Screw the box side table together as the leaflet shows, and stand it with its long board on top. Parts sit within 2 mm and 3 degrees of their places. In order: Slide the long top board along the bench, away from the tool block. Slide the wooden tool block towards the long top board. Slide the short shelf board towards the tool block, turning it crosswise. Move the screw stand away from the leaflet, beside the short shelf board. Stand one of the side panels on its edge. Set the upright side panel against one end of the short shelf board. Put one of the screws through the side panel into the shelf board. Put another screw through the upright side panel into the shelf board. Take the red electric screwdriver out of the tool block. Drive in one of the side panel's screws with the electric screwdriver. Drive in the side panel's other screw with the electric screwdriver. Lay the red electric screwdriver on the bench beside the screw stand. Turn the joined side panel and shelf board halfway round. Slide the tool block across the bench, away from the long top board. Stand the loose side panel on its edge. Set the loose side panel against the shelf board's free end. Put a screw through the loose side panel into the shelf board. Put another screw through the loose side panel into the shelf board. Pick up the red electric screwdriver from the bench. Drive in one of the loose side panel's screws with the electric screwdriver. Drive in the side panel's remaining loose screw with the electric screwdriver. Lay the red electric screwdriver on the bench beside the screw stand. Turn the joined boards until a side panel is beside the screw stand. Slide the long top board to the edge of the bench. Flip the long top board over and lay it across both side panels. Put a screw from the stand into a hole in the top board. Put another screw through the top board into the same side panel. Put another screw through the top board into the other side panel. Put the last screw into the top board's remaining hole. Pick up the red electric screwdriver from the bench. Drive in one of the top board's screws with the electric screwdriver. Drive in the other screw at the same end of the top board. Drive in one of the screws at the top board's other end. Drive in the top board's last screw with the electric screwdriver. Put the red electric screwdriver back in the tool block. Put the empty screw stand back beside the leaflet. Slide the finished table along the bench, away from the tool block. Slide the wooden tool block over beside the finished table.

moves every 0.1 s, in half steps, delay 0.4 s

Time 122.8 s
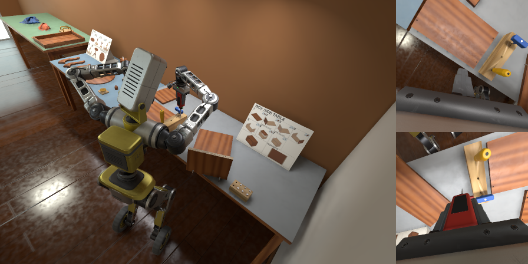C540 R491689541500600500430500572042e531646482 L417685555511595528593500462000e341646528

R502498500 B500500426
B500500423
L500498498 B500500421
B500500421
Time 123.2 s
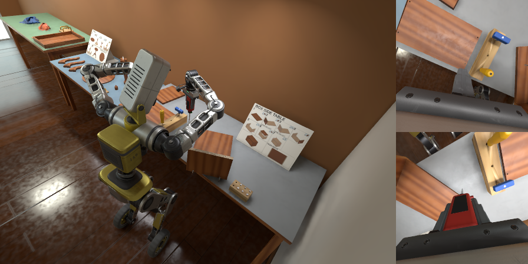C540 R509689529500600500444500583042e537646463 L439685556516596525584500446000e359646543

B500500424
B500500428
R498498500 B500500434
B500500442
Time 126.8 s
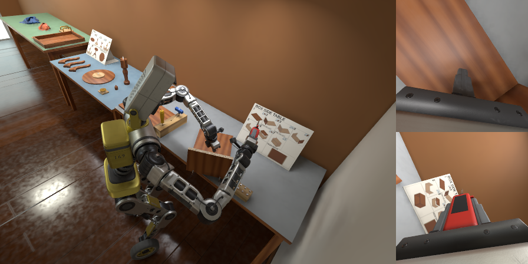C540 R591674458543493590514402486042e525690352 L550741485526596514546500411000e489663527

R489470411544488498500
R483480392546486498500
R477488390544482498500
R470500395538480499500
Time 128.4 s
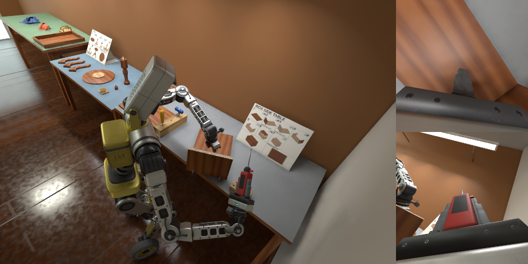C540 R569689393517437576556442440042e489725350 L550741486526595514546500411000e489663527

R464606499476486544500
R464604499476488542500
R464600501477490540500e484476475
R466588499479492534500
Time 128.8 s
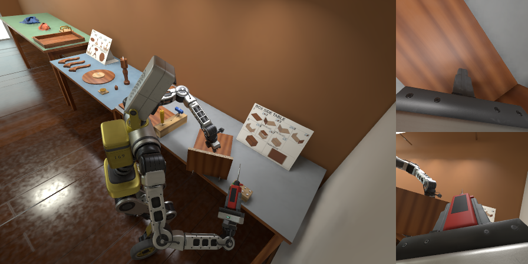C540 R561714389521456587582460460042e479720341 L550741486526596514546500411000e489663527

R468570499482494527500
R470560500484496523500
R472558500484496523500
R470560500484496523500
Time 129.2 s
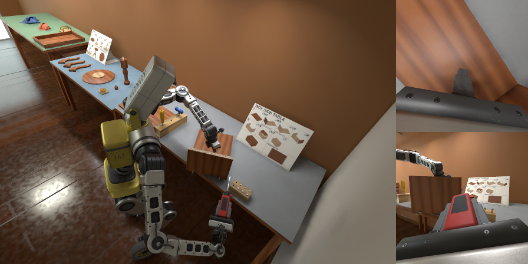C540 R553735389524478595594480472042e475716336 L550741486526595514546500411000e489663527

R472558498486496523500 L500500498
R478540498491496515500
R492516499496498506500
hold
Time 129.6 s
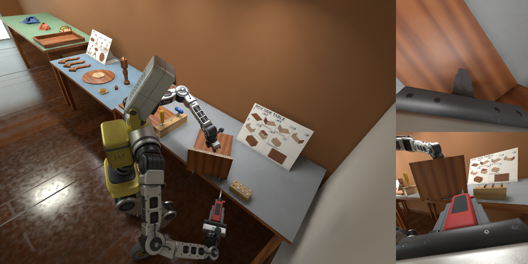C540 R547748389523494597597494476042e473714334 L550741486526595514546500411000e489663527

hold
hold
hold
hold
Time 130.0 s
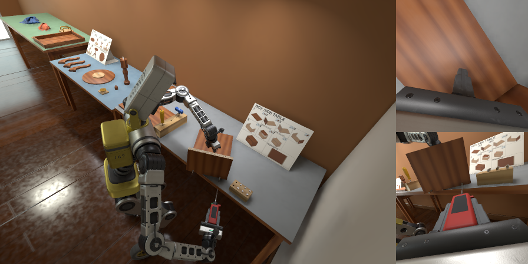C540 R544754389522500598598500478042e472713333 L550741485526595514546500411000e489663527

hold
R500496500
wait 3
R503500510 L500520502
R504500520 L500540502
R504498524 L500546500
R504496522 L500538498
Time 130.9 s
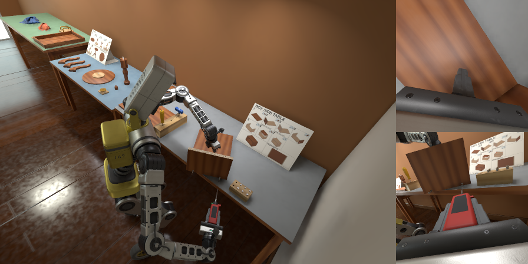C540 R544753389522500598598500478042e472713333 L550741485526595514546500411000e489663527

R503498512 L498528498
L498522498
R500500500 L498520498
L496526498
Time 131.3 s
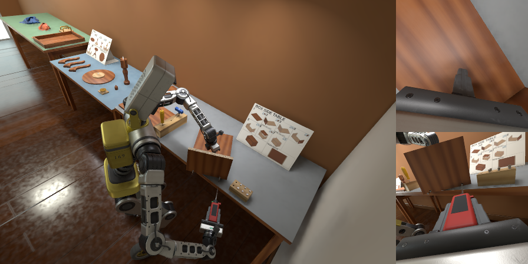C540 R545754392522500598598500478042e473714334 L550748486526596514546500411000e490667526

L494534496
L493538493
L493540493
hold
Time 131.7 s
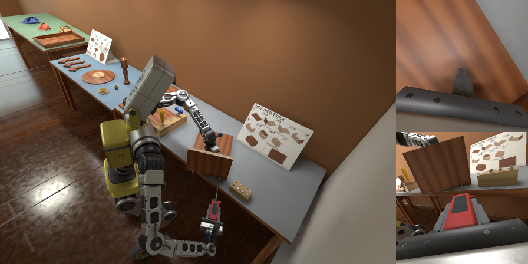C540 R545753394522500598598499478042e473714334 L550751485527595514546500411000e490669526

hold
hold
hold
R504502500
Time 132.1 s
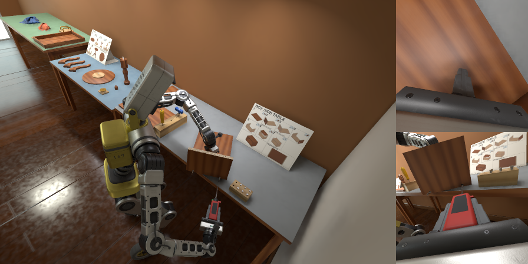C540 R545753394522500598598499478042e473714334 L550751485528595515546500411000e490669525

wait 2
R504500500
hold
R504500504
R504500520500502502500
R507500535
R506500527
hold
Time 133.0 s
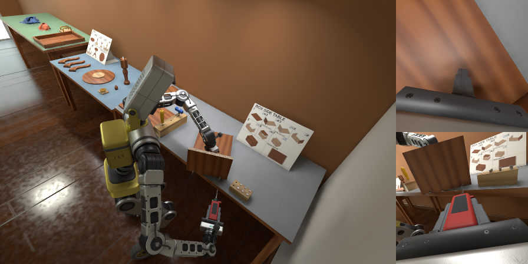C540 R545754394522500598598499478042e473715335 L550751485528595515546501411000e490669525

hold
R502500500
R502500502
R505498508
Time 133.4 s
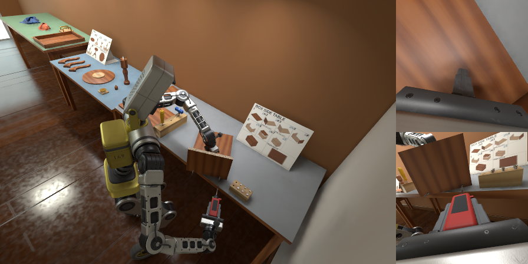C540 R546754399523500597597500477042e473716335 L550751485528595515546500411000e490669525

R505498512
R505500514
R505502512
R505500510
R505500508
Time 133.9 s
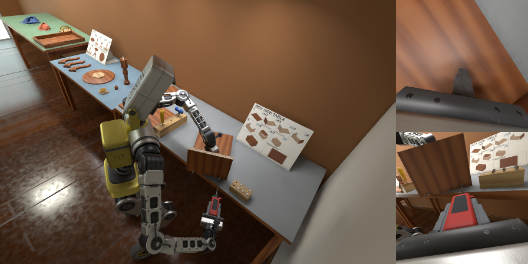C540 R546753400523500597597500477042e473716335 L550751485528595515546501411000e490669525

R505502508
R505502510
R505502512
hold
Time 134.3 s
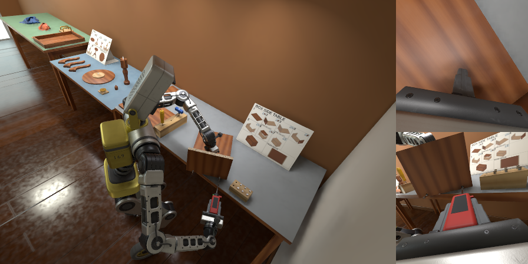C540 R546753402523500597597500477042e473716336 L550751485528595515546501411000e490669525

R505500512500500500500
R505498510
R505500512
R505500514
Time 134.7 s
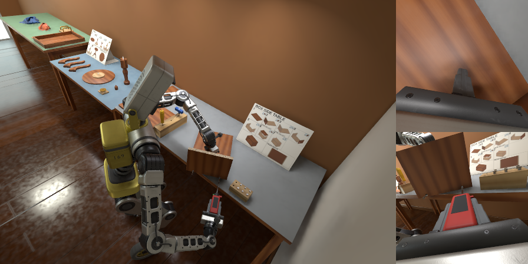C540 R547753403523500597597500477042e474717336 L550751485528595515546501411000e490669525

R505502514
R505502516
R503502516
hold
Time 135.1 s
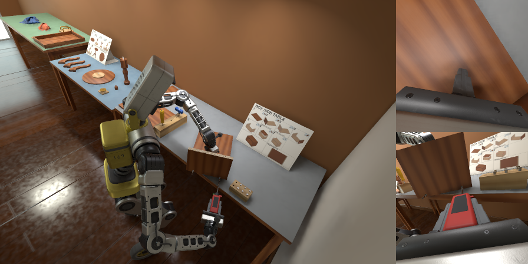C540 R547753403523500597597499477042e474717336 L550751485528595516546501411000e490669525

R501500516
R503498516
hold
R507498515
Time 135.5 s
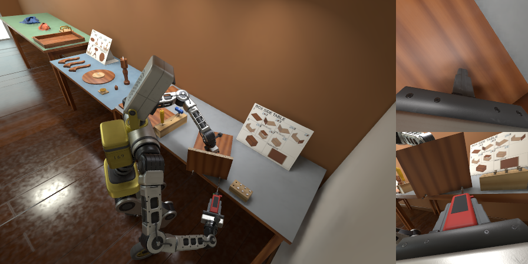C540 R547753403523499597597499477042e474717337 L550751485528595516546501411000e490669525

hold
R509500515
R507504515
hold
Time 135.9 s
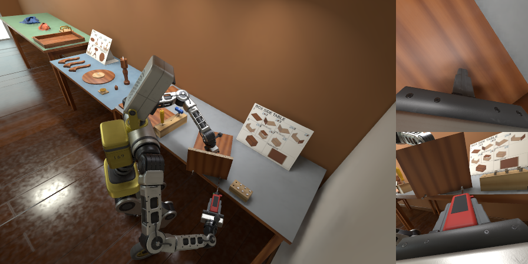C540 R547753404523500597597499477042e473717337 L550751485528595516546501411000e490669525

R503504514
R501504516
R503500516
R505498516
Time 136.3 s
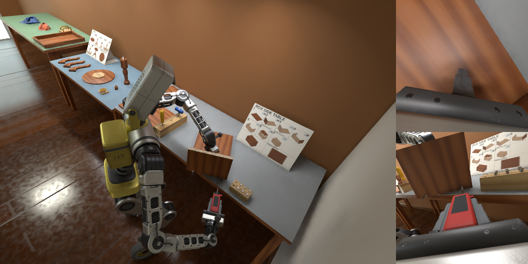C540 R547753404523500597597498477042e474717337 L550751485528595515546501411000e490669525

hold
R505498516
hold
R505498516
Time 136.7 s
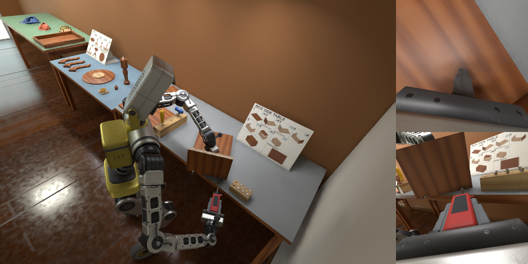C540 R547753404523500597597498477042e474717337 L550751485528595516546501411000e490669525

R507500517
R507498517
R505498518
R505498518
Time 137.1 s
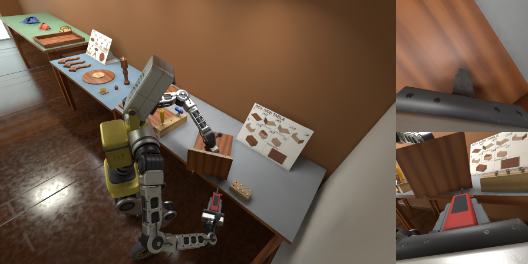C540 R547753405523501597597498477042e474717337 L550751485528595516546501411000e490669525

hold
R505500518
hold
hold
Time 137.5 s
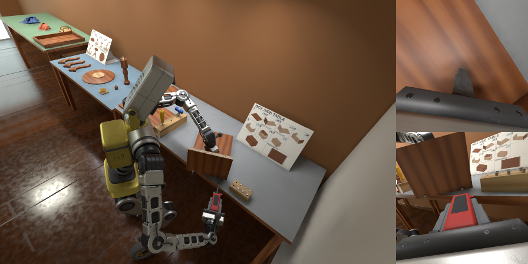C540 R548752405523501597597498477042e474717337 L550751485528595516546501411000e490669525

R507498517
R507498519
hold
R505500516
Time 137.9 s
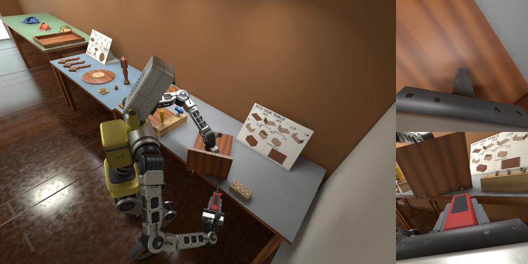C540 R548753406523501597597498477042e474717337 L550751485528595516546501411000e490669525

R505500516
hold
hold
hold
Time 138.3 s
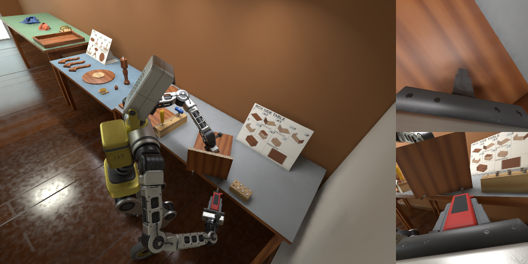C540 R548752406523501597597497477042e474717337 L550751485528595516546501411000e490669525

hold
hold
hold
R505500514
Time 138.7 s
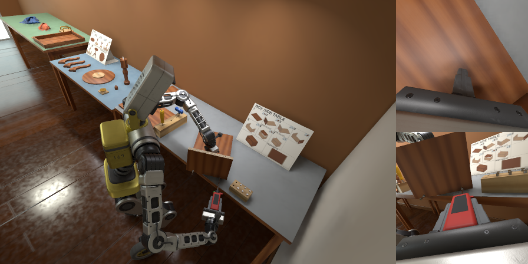C540 R548753407523501597597497477042e474718337 L550751485528595515546501411000e490669525

R505500516
R505498516
R505498516
R507498517
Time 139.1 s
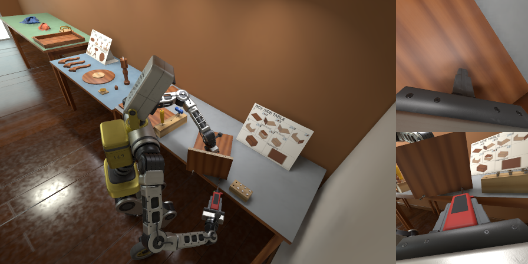C540 R548753407523501597597497477042e475718338 L550751485528595515546501411000e490669525

R507500519
hold
hold
hold
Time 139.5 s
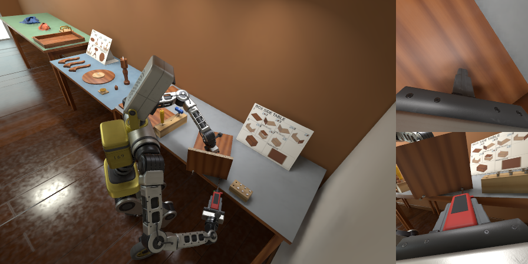C540 R548752407523501597597497477042e475718338 L550751485528595516546501411000e490669525

hold
hold
R505498518
hold
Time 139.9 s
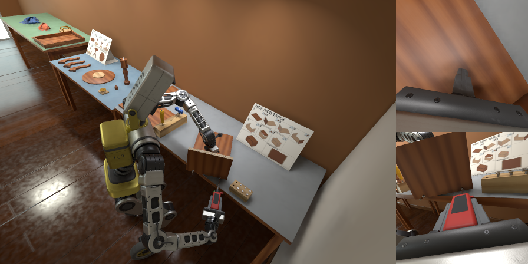C540 R548753408523501597597497477042e475718338 L550751485528595516546501411000e490669525

hold
R507500517
hold
R505500516
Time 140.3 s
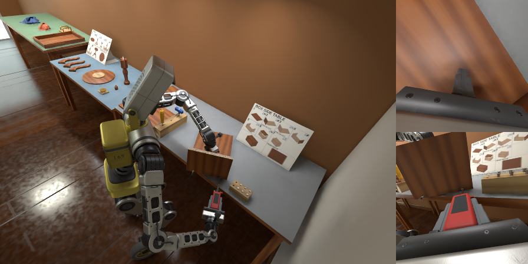C540 R548752408523501597597496477042e475718338 L550751485528595516546501411000e490669525

R505498516
hold
R505500516
hold
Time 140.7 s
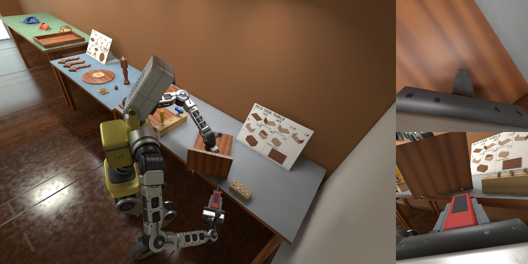C540 R548753409523501597597496477042e475718338 L550751485528595515546501411000e490669525

R505500516
hold
hold
R505498516
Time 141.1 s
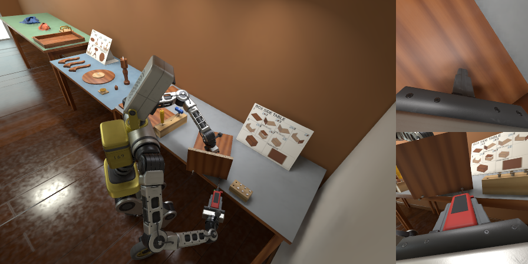C540 R548753409523501597597496477042e475719338 L550751485528595516546501411000e490669525

hold
hold
hold
hold
hold
